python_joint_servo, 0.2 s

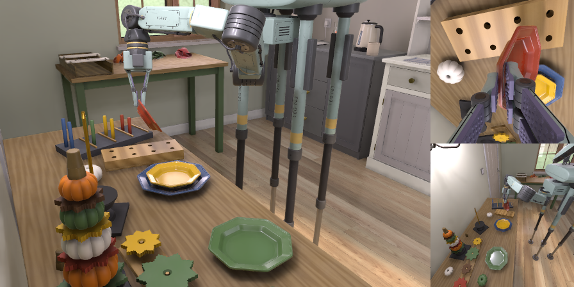R joints -46 116 74 121 73 100 43, 618 -84 195, 18 22 -96, -86 50 -4, 7. Torso joints 614. Base. Camera 1159 877 499, -61 -69 -38, -75 66 0
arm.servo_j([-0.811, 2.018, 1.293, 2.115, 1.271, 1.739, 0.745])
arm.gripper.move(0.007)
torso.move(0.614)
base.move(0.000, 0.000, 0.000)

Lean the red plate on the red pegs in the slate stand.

arm.servo_j([-0.686, 2.005, 1.259, 2.101, 1.249, 1.746, 0.466])
arm.gripper.move(0.000)
